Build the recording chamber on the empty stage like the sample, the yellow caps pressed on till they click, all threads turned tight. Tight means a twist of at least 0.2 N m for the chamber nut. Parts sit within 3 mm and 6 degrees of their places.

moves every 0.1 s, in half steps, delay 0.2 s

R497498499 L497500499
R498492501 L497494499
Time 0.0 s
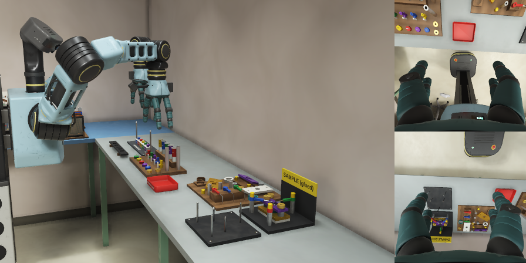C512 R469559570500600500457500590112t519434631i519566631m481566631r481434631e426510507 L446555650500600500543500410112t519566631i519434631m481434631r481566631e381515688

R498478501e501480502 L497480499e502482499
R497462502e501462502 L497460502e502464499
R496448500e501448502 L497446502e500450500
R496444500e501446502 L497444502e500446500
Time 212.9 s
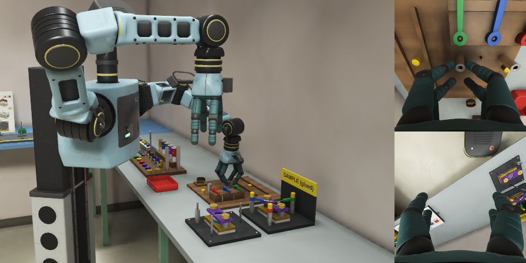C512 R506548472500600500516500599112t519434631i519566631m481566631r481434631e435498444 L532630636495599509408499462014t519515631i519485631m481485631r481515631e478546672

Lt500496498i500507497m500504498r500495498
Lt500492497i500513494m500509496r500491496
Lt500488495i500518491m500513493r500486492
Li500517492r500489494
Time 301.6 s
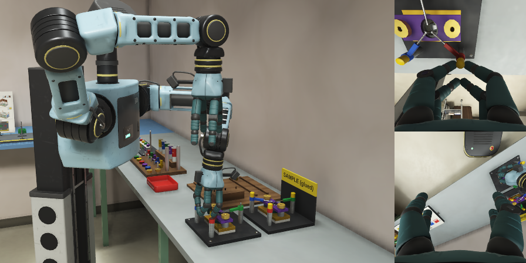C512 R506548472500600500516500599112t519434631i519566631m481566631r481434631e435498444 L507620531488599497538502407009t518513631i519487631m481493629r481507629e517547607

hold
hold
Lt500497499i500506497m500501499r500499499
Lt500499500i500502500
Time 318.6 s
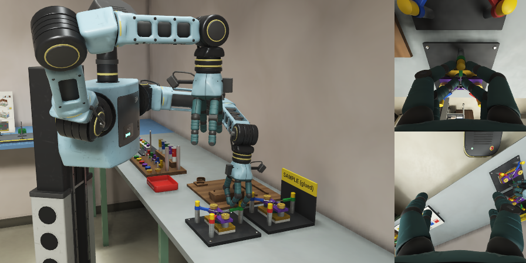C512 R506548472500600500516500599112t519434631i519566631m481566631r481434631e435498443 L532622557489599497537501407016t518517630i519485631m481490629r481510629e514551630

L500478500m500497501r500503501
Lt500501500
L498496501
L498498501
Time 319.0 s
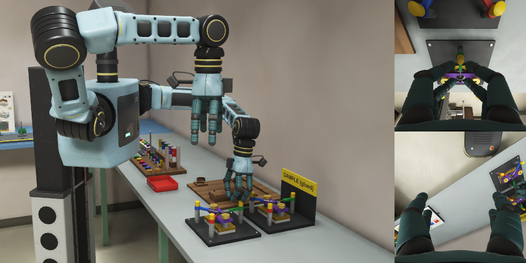C512 R506548472500600500516500599112t519434631i519566631m481566631r481434631e435498443 L532616557487599495537500407017t518516631i519483631m481484630r481516630e513549630

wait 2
Lt500495500i500504500m500504500r500496500
hold
Lt500495500i500504500m500505500r500495500
Lt500495500i500504500m500505500r500495500
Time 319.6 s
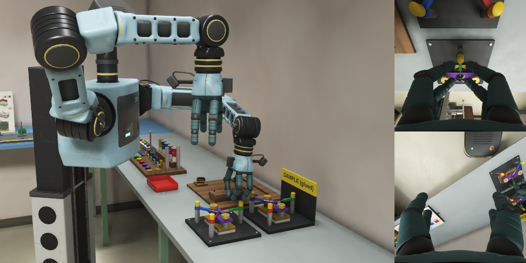C512 R506548472500600500516500599112t519434631i519566631m481566631r481434631e435498443 L532616557487599495538500407017t518517631i519484631m481484631r481516631e513549630

Lt500495500i500504500m500505500r500495500
Lt500495500i500504500m500505500r500495500
Lt500495500i500504500m500505500r500495500
Lt500496500i500504500m500505500r500495500
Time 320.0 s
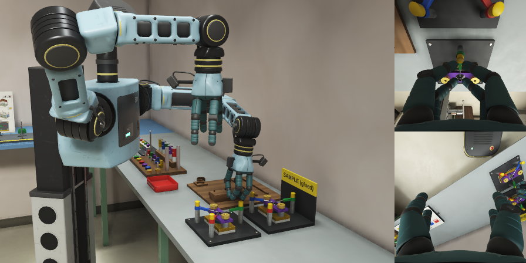C512 R506548472500600500516500599112t519434631i519566631m481566631r481434631e435498443 L532616557487599495538500407005t518510631i519489631m481490631r481510631e513549630

L498502501i500504500
L498506501i500501499m500502499r500498499
L498510501t500488494i500516492m500517491r500483491
L498514501t500493497i500510496m500510495r500490495
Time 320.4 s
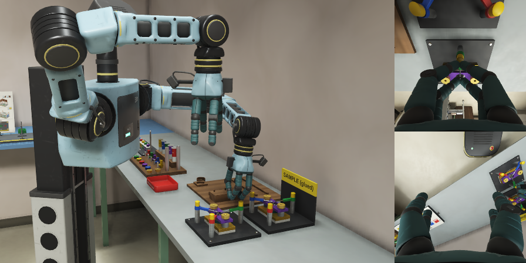C512 R506548472500600500516500599112t519434631i519566631m481566631r481434631e435498443 L532616557487599495538500407000t518506631i519492631m481493632r481507632e513549630

L497516502t500496499i500505499m500506498r500494498
L497518502t500497499i500505498m500505498r500495498
L498520504t500495497i500509496m500509496r500491496
L498526504
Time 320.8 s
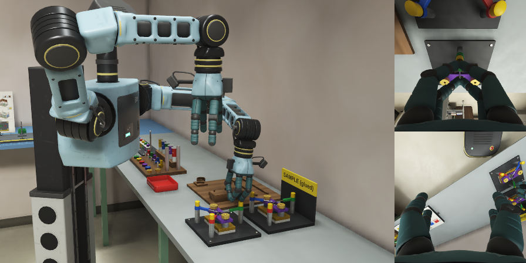C512 R506548472500600500516500599112t519434631i519566631m481566631r481434631e435498443 L532618556487599495538500407000t518504631i519492631m481494631r481506631e514550630

L498526504
hold
hold
hold
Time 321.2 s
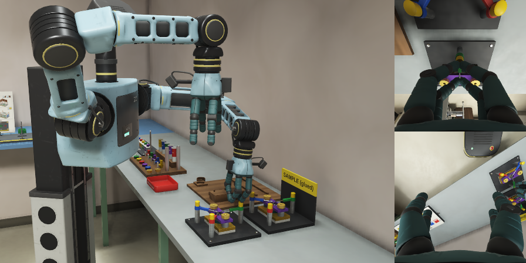C512 R505548472500600500516500599112t519434631i519566631m481566631r481434631e435498443 L532618556488599495538500407000t518505630i519492630m481494631r481506631e514550630

L498516504t500497499i500506498m500506497r500494497
L498508504t500509501i500493501m500493500r500507500
L498500504t500523501i500480501m500478500r500522500
L498488504t500527501i500475501m500474500r500526500
L493466504t500523500i500475501m500478500r500522500e498480511
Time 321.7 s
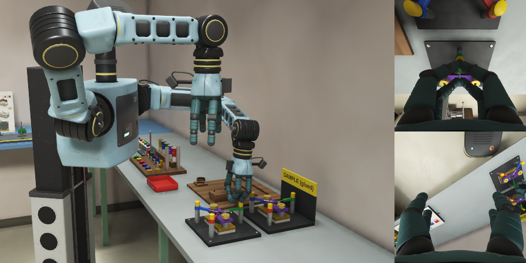C512 R506548472500600500516500599112t519434631i519566631m481566631r481434631e435498444 L532619556489599495538500407000t518506630i519492630m481493631r481507631e514550630

L484450508t500511500i500487500e497472514
L464440521t500503500i500495500
L444432536
L426424548
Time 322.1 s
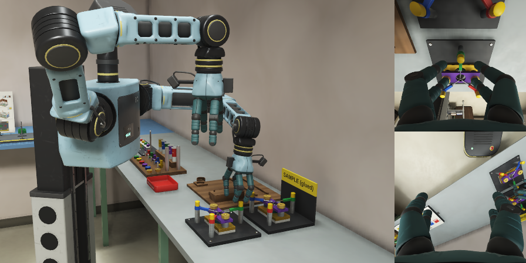C512 R506548472500600500516500599112t519434631i519566631m481566631r481434631e435498443 L531615557487599495538500407050t518533631i519467631m481469631r481531631e513548631

L419420555
L419422552
L426432548
L443448537
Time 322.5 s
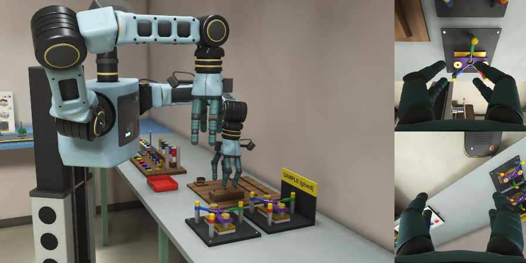C512 R506548472500600500516500599112t519434631i519566631m481566631r481434631e435498443 L521603563488599494538499407051t518533631i519466631m481467631r481533631e509542641

L460464526
L478480514
hold
hold
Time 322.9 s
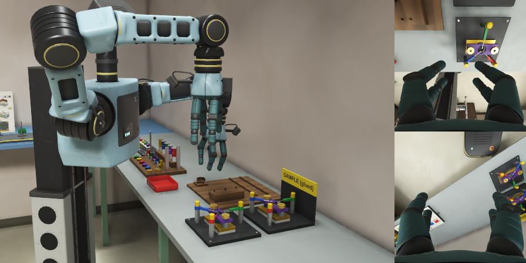C512 R506548472500600500516500599112t519434631i519566631m481566631r481434631e435498443 L511593570488599494538499407051t518533631i519466631m481467631r481533631e505539648

hold
L497500502
hold
hold
hold
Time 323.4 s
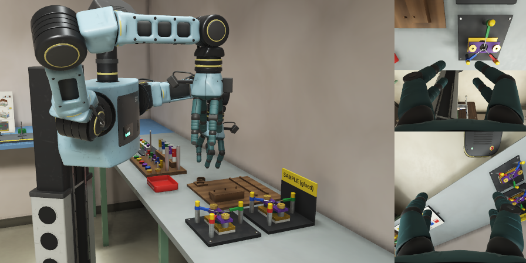C512 R506548472500600500516500599112t519434631i519566631m481566631r481434631e435498443 L510592571487599495538500407051t518533631i519466631m481467631r481533631e504539649

hold
hold
hold
hold
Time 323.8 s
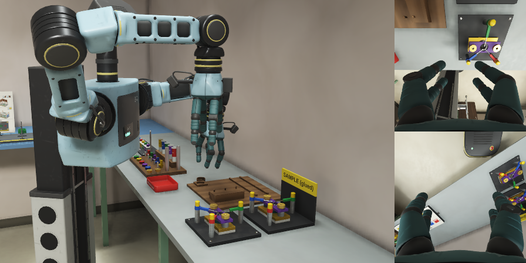C512 R506548472500600500516500599112t519434631i519566631m481566631r481434631e435498443 L510592571487599495538500407051t518533631i519466631m481467631r481533631e504539649

hold
hold
hold
hold
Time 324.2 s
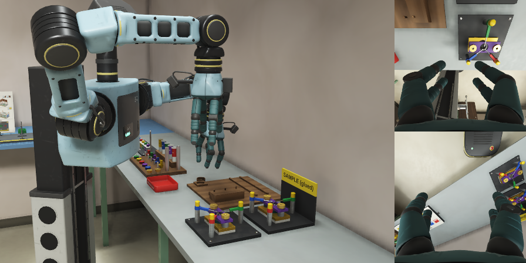C512 R506548472500600500516500599112t519434631i519566631m481566631r481434631e435498443 L510592571487599495538500407051t518533631i519466631m481467631r481533631e504539649

done
